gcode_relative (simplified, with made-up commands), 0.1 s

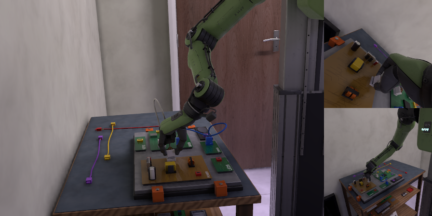R 218 -508 843, -17 -9 -98, 12 -99 7, 8, tips 11 32 124, 15 66 125, 7 45 63, -11 43 56. Base. Camera 1229 -405 1271, -96 -12 -27, -11 99 -5

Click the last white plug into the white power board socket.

G91 G1 X-0.2 Y-0.2 Z1.5 A-0.1 B0.4 C-0.2 S0.0
